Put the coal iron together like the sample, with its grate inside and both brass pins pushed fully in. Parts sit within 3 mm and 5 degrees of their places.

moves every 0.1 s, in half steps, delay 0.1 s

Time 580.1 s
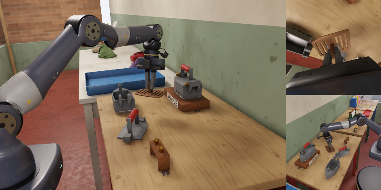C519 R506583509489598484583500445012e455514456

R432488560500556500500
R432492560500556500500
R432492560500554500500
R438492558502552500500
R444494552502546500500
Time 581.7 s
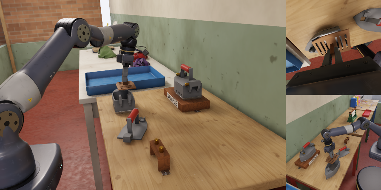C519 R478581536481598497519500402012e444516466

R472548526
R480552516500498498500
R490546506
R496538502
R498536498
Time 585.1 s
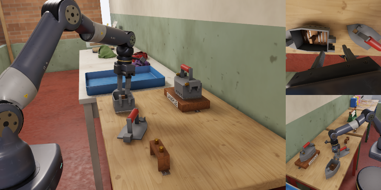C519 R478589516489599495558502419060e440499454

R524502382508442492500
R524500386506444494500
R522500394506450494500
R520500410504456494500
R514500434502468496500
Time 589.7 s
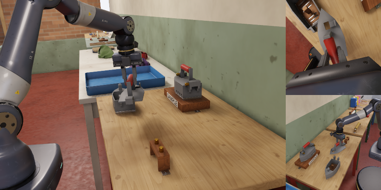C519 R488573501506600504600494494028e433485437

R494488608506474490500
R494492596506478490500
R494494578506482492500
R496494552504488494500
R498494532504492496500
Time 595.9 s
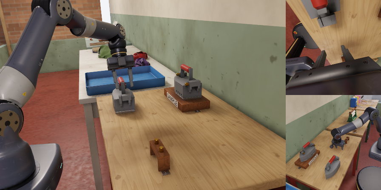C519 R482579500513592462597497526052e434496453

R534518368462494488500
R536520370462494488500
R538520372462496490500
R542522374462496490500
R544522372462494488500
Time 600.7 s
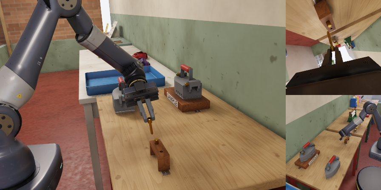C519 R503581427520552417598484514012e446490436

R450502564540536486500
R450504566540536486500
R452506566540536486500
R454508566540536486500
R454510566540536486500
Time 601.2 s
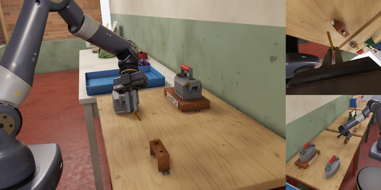C519 R490582445505578438593473474012e439486434

R454512568540536486500
R454512570540536486500
R456512568540536486500
R456514568540536486500
R458516568540534486500
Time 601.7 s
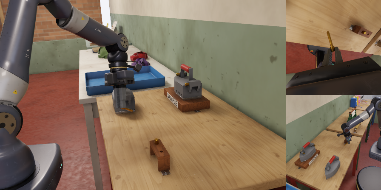C519 R478585464501595469574478436012e431481431

R458516570540536486500
R460516568540536486500
R460516568540534486500
R460518568540534486500
R462518568540536486500
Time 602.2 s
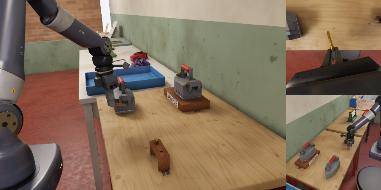C519 R467590484510599503547498412012e424478428

R464518566538534484500
R468516558534530486500
R472514548530526488500
R482510534522518492500
R486506522514512496500
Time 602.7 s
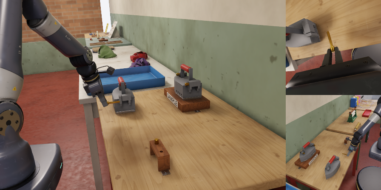C519 R458595500526592528522523405012e418477431

R494502510508506498500
R498500502
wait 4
R502500498
hold
hold
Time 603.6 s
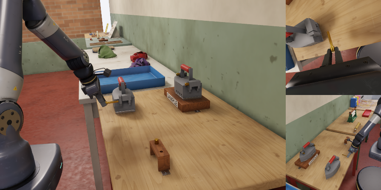C519 R457595502529590532519527406012e417478432

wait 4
R498500506
R496500518
R492502532
R492504542
R492504544502500500500
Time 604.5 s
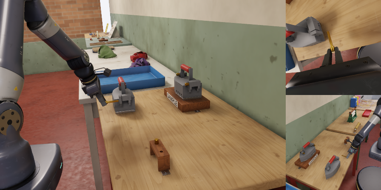C519 R457596506529590532519527406012e418479435

R492504544
R496502536
R502502526
R510500514
R520498506
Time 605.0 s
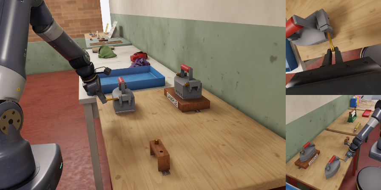C519 R456597517529590532519528406012e418483442

R528496504
R532498504
R536500506
R536498506
R530498504
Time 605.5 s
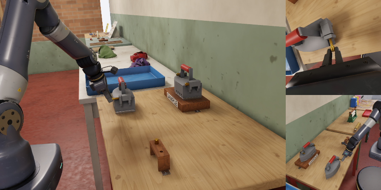C519 R463597519529590532519528406012e422485444

R522498502
R516498500
R510498500
hold
hold
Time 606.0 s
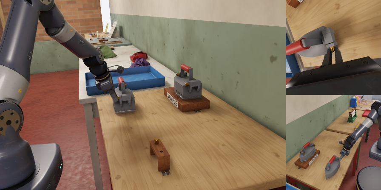C519 R468597520528590532519528406012e424486445

R504498500
hold
hold
R500498498500500500500
hold
hold
hold
R500498498
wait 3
R500498498500500500510
hold
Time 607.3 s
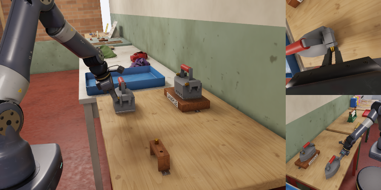C519 R468597520528591532519527406012e424486445

hold
hold
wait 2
R494486494502500498500
R490474484502502500530
R492468460504506510500
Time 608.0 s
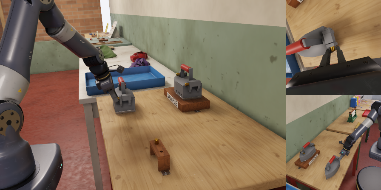C519 R468596519529590532519528406022e424485444

R502470436508512522500
R518482424512516530500
R530496422512518534500
R536504418514520536500
R540504412516522540500
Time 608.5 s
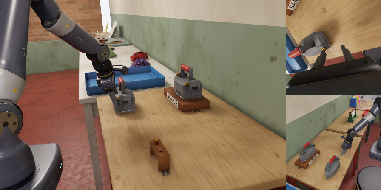C519 R471591503514592537501537407052e425479431

R542504406516522542500
R544504406516522544500
R546502404516524544500
R548500404516524544500
R546502402516524544500
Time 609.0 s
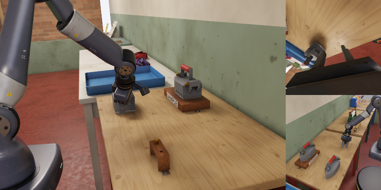C519 R482592478488586550466544417052e438480419

R548502402516524544500
R548500402516524544500
R550500402516524546500
R548500402516524544500
R550500402516524544500
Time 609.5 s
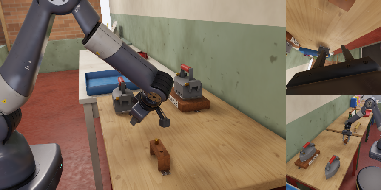C519 R495593452469567568432534435052e458489405

R550500404516524544500
R550500406514522544500
R542498416514520538500
R534498430512516530500
R524498452508512520500
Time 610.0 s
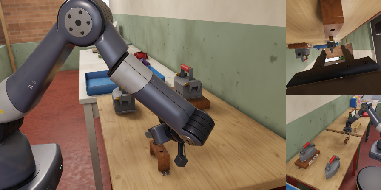C519 R509593426464542583411510456052e473505387

R516500470504508514500
R506498488
R500498498
R498498500
hold
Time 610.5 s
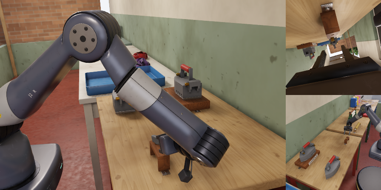C519 R513593419465534587407501462052e476511381

hold
hold
R496498502
hold
R498498502
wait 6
R492508508500500502500
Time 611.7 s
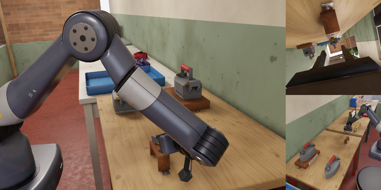C519 R513593419465534587407501462052e476511381

R486516518500500502474
R482522524
R484524526
R486520524
R490516522
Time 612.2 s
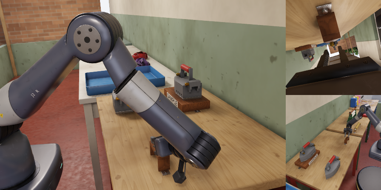C519 R509598425465534587407500462029e477512384

R490512518
R492512514
R494508510
R494506508
hold
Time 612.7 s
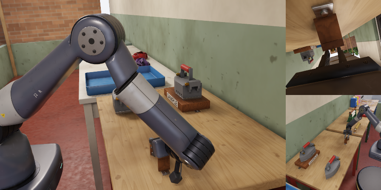C519 R508601429465534587407500462026e478513386

hold
R498498500500500500480
hold
hold
hold
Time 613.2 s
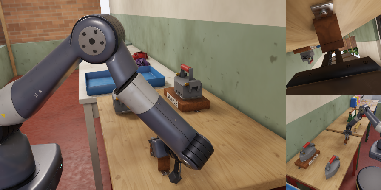C519 R507601429465534587407500462013e478513386

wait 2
R498486498
R498472498
R498456500
R494446504
R472448522496494492500
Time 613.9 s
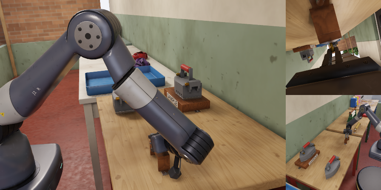C519 R507596429465534587407500462012e476509387

R446458542490486482500
R424468560486480474500
R412476572484478468500
R410482580482476466500
R414484582482474466500
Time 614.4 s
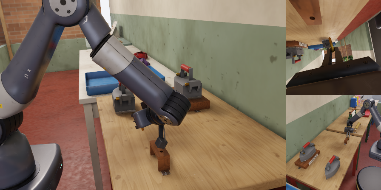C519 R493586442462549578414512450012e461492397

R420486584482474464500
R424490588482474464500
R430494592480474462500
R436496594480472462500
R442498600480472462500
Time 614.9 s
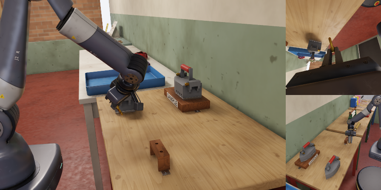C519 R472583466466574557436526428012e437478412

R450502602480474462500
R458504606480472460500
R464506606480472460500
R472510608480472462500
R478514612482472462500
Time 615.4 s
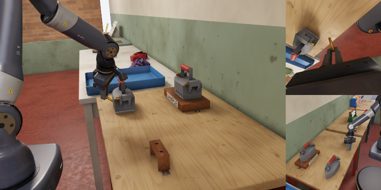C519 R459584494485593533469527409012e424477424

R484516612482472462500
R490518612480472460500
R496520612480474460500
R500522610482474462500
R504520598484476468500
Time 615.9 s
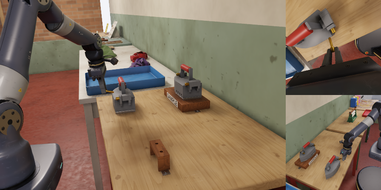C519 R456589526513598514502514401012e421488449

R508518584488480472500
R508512556492486480500
R506506534494492488500
R502500514
R502500504
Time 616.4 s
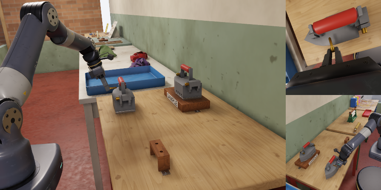C519 R457593546533594507519500402012e419502466

hold
hold
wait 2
R500498496
R500498494
hold
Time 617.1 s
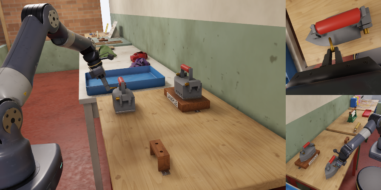C519 R457594546533594507520500402012e419503467

hold
hold
R500498498
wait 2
R498500510
R496504522
R494508536500498498500
R494508544
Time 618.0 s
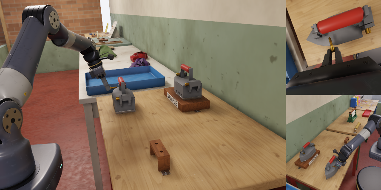C519 R457594548533594506520500402012e419505468

R498508540
R504504530
R512500516
R520498508
R528498504
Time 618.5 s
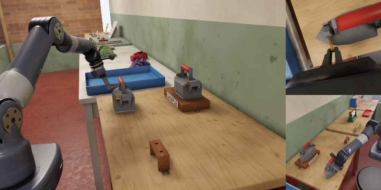C519 R458596558534594507520500402012e419514475

R532498506
R528498504
R522498502
R514498500
R510498500
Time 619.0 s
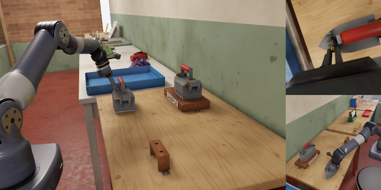C519 R465596559534594507520500402012e423518476

hold
hold
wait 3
R500498498
hold
hold
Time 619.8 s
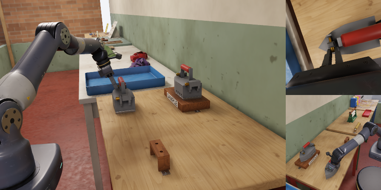C519 R465596559534594507520500402012e423518476

hold
R500498498500500500511
hold
hold
hold
hold
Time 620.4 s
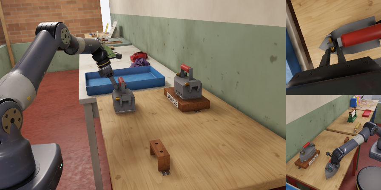C519 R466596559534594507520500402023e423518476

hold
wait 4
R494486498
R486470496
R470448492
R458432486500500500540
